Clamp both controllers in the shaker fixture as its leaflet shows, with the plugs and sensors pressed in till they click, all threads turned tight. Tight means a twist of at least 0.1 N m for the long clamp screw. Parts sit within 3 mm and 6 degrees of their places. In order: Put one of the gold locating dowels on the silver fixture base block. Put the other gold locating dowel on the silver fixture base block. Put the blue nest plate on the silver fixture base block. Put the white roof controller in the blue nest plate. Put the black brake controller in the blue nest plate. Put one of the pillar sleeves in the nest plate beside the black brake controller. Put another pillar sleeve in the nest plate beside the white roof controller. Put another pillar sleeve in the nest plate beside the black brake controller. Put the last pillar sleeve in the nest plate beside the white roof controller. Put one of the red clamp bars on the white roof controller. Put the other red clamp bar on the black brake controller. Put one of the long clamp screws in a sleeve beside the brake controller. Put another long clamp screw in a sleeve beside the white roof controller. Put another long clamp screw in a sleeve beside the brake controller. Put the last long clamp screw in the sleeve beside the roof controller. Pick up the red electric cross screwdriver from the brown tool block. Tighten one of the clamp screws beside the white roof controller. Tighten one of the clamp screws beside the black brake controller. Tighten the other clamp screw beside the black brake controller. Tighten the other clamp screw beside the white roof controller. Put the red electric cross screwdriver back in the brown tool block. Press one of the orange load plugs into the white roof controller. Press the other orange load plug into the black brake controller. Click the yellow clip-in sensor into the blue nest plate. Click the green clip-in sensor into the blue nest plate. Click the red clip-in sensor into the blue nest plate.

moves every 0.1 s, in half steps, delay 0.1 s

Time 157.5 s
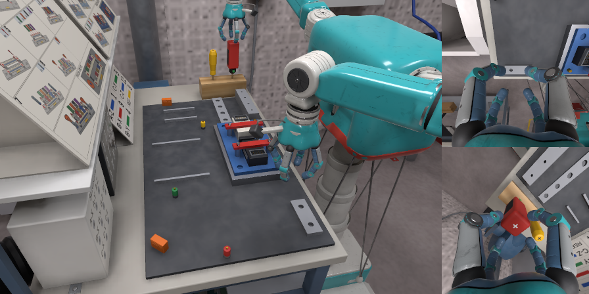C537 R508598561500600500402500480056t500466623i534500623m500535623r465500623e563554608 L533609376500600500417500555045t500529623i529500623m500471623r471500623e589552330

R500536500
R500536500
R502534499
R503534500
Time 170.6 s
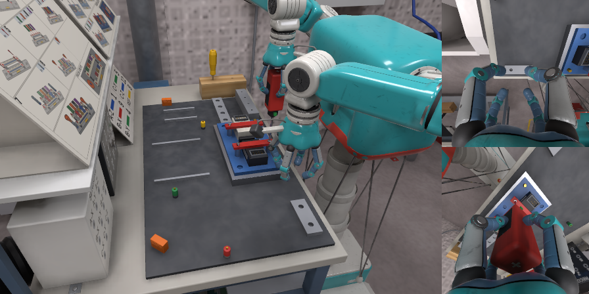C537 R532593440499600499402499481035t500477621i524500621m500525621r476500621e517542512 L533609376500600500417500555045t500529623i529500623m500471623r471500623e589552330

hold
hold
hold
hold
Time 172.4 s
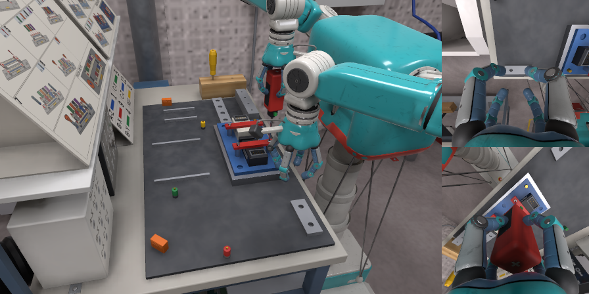C537 R532593440500600500404500472035t500476621i524500621m500525621r476500622e517542512 L533609376500600500417500555045t500529623i529500623m500471623r471500623e589552330

R498474501
R492456499
R462466493500504503500
R433488487501508502500
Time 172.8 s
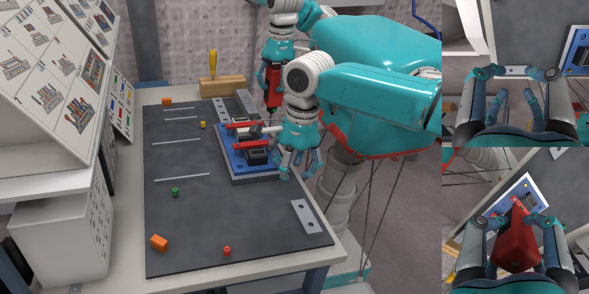C537 R531589440500600500404500472035t500476621i524500621m500525621r476500622e518541512 L533609376500600500417500555045t500529623i529500623m500471623r471500623e589552330

R419500485500510500500
R419502485500510500500
R439500488500506500500
R460498492500504500500
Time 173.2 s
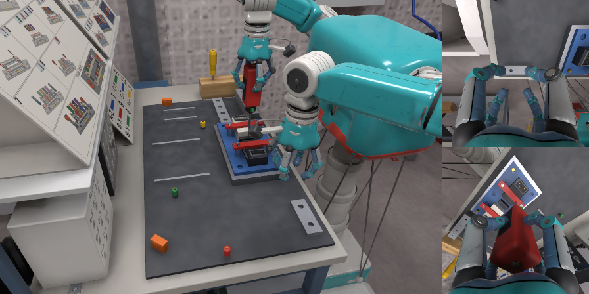C537 R514588437500600500402500479035t500476621i524500621m500525621r476500622e517544509 L533609376500600500417500555045t500529623i529500623m500471623r471500623e589552330

R480498497
hold
hold
R503494500
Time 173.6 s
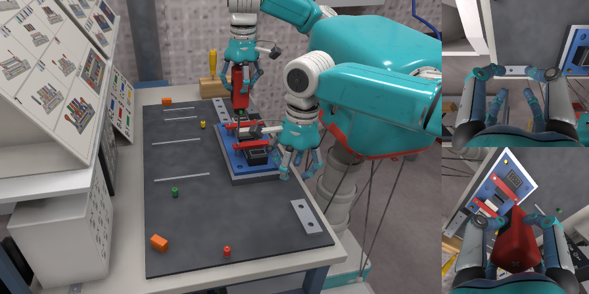C537 R508589436500600500402500480035t500476621i524500621m500525621r476500622e517545507 L533609376500600500417500555045t500529623i529500623m500471623r471500623e589552330

hold
R502502499
R504508499
R504510499
R503506500
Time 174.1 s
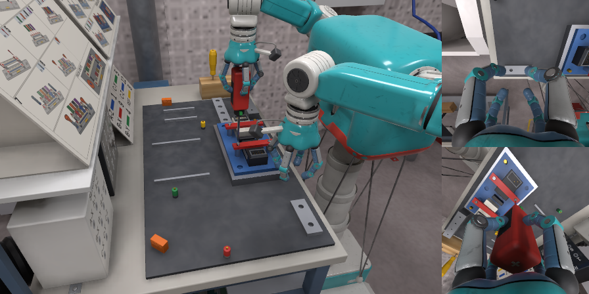C537 R508590435500600500402500480035t500476621i524500621m500525621r476500622e517546507 L533609376500600500417500555045t500529623i529500623m500471623r471500623e589552330

R503508500
R501510502
R501512502
R501518502
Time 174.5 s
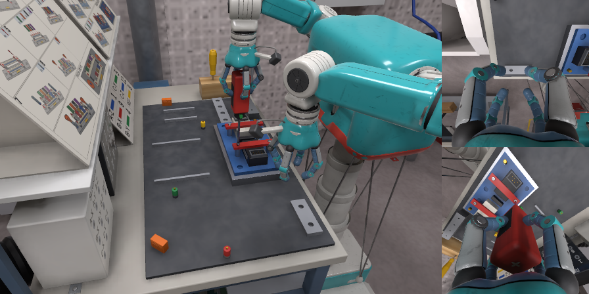C537 R508592435500600500402500480035t500477621i524500621m500525621r476500622e517547507 L533609376500600500417500555045t500529623i529500623m500471623r471500623e589552330

R500518500500500500500
R500518500
hold
R500518500
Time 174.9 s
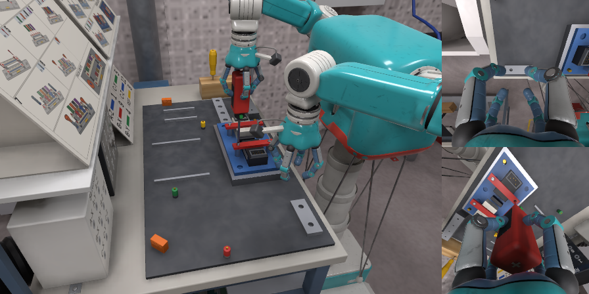C537 R509592436499600499402499480035t500477621i524500621m500525621r476500621e516547508 L533609376500600500417500555045t500529623i529500623m500471623r471500623e589552330

hold
R500518500
hold
R500518500
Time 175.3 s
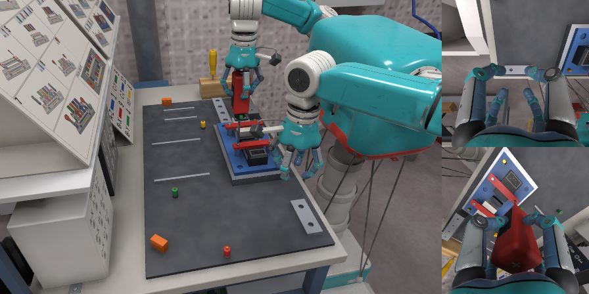C537 R508593435499600499402499480035t500477621i524500621m500525621r476500621e516547508 L533609376500600500417500555045t500529623i529500623m500471623r471500623e589552330

hold
R500518500
hold
hold
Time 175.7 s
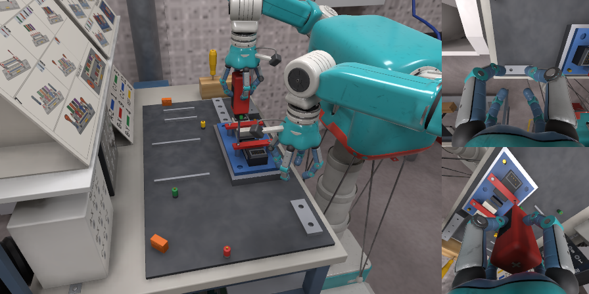C537 R508593435499600499402499480035t500477621i524500621m500525621r476500621e516547508 L533609376500600500417500555045t500529623i529500623m500471623r471500623e589552330

R500518500
hold
hold
R501518502
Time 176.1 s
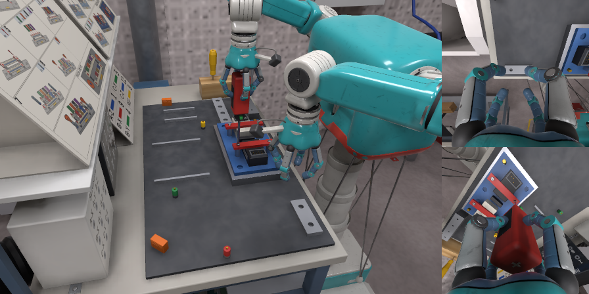C537 R508593435499600499402499480035t500477621i524500621m500525621r476500621e516548508 L533609376500600500417500555045t500529623i529500623m500471623r471500623e589552330

hold
hold
hold
hold
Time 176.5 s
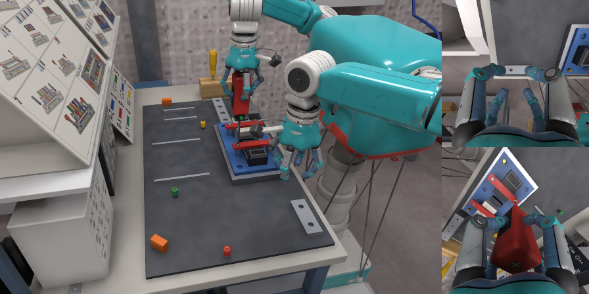C537 R509593436499600499402499480035t500477621i524500621m500525621r476500621e516548508 L533609376500600500417500555045t500529623i529500623m500471623r471500623e589552330

R500516500
hold
hold
hold
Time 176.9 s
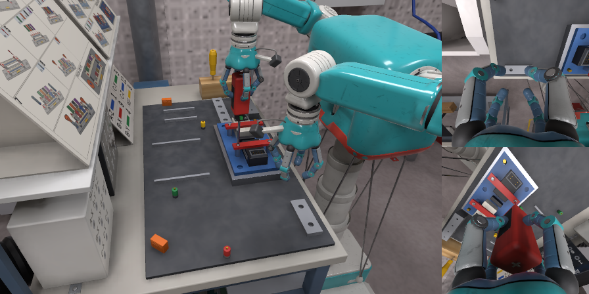C537 R509593435499600499402499480035t500477621i524500621m500525621r476500621e516548508 L533609376500600500417500555045t500529623i529500623m500471623r471500623e589552330

hold
hold
hold
hold
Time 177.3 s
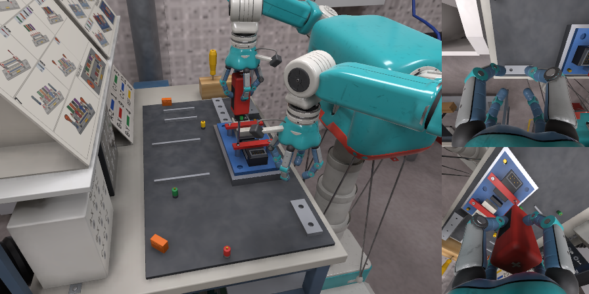C537 R509593435499600499402499479035t500477621i524500621m500525621r476500621e516548508 L533609376500600500417500555045t500529623i529500623m500471623r471500623e589552330

hold
hold
R500510500502500499500
R500504500502494499500e502498499
R500498500500492500500
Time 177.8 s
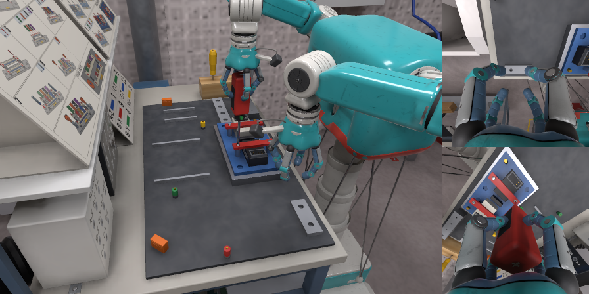C537 R509593435499600499403499477035t500477621i524500621m500525621r476500621e516548508 L533609376500600500417500555045t500529623i529500623m500471623r471500623e589552330

R500494500500492500500
R501494502500494500500
hold
hold
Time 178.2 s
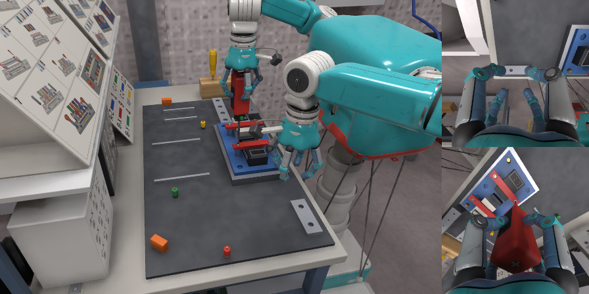C537 R508593436500600500404500471035t500476621i524500621m500525621r476500622e516547507 L533609376500600500417500555045t500529623i529500623m500471623r471500623e589552330

R502472506
R499454516500502500500
R493464548500506500500
R487488581500508500500
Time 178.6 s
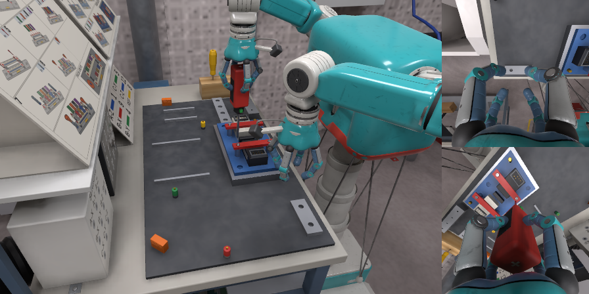C537 R508587438500600500404500472035t500476621i524500621m500525621r476500622e517545509 L533609376500600500417500555045t500529623i529500623m500471623r471500623e589552330

R482500595500510500500
R483502589500510500500
R489500570500508500500
R493498552
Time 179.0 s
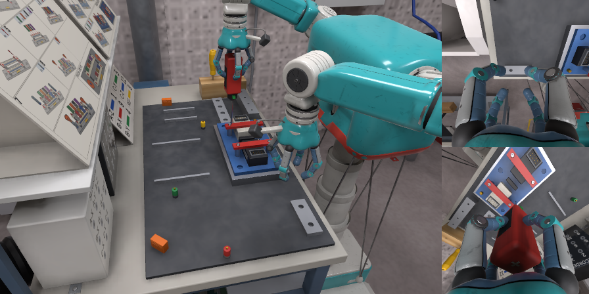C537 R504588458499600499402499479035t500476621i524500621m500525621r476500622e512545527 L533609376500600500417500555045t500529623i529500623m500471623r471500623e589552330

R497498527
hold
hold
hold
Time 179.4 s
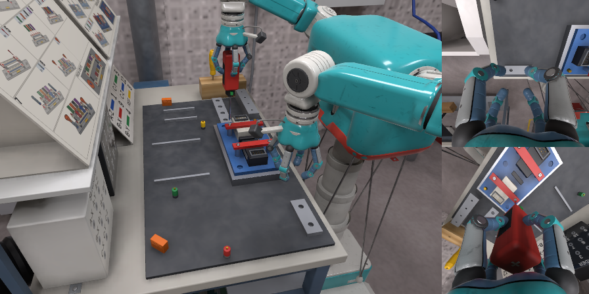C537 R503589462500600499402499480035t500476621i524500621m500525621r476500622e512545534 L533609376500600500417500555045t500529623i529500623m500471623r471500623e589552330

R503502500e502496499
R503508500
R503508500
R503508500
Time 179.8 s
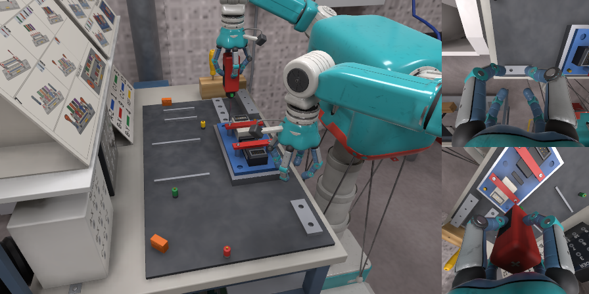C537 R503590462500600500402500480035t500476621i524500621m500525621r476500622e512545534 L533609376500600500417500555045t500529623i529500623m500471623r471500623e589552330

R501508502
R501510502
R503512500
R503518500
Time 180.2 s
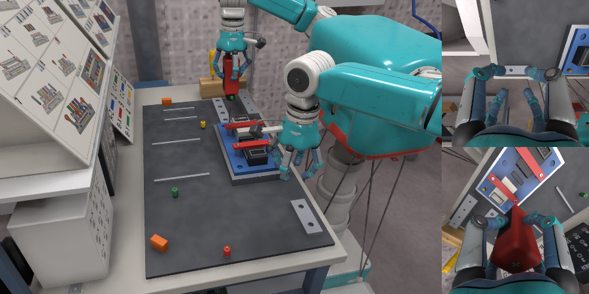C537 R503592462499600499402499480035t500477621i524500621m500525621r476500621e511546535 L533609376500600500417500555045t500529623i529500623m500471623r471500623e589552330

R500518500
hold
hold
hold
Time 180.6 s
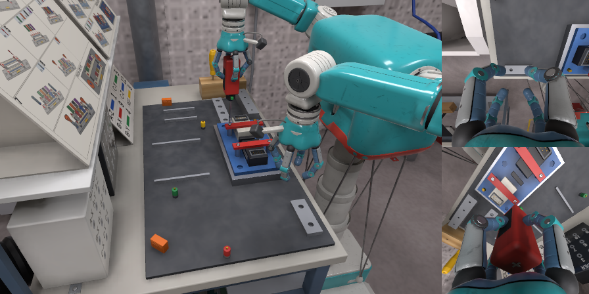C537 R503592462499600499402499480035t500477621i524500621m500525621r476500621e511546535 L533609376500600500417500555045t500529623i529500623m500471623r471500623e589552330

R501520502502500499500
hold
hold
hold
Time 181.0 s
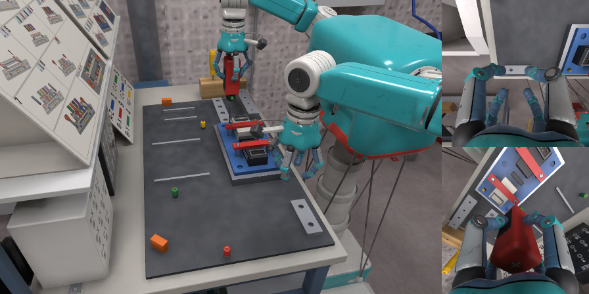C537 R503592462499600499402499480035t500477621i524500621m500525621r476500621e511546535 L533609376500600500417500555045t500529623i529500623m500471623r471500623e589552330

R498520501
hold
hold
hold
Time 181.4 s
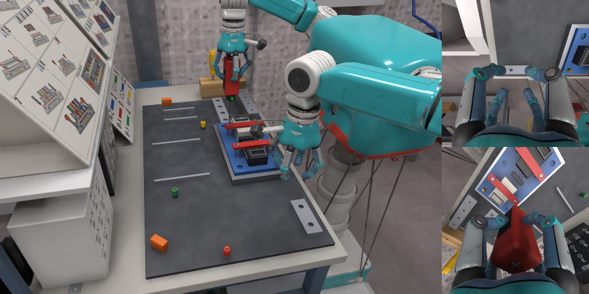C537 R503593462499600499402499480035t500477621i524500621m500525621r476500621e511546535 L533609376500600500417500555045t500529623i529500623m500471623r471500623e589552330

hold
hold
hold
R500518500
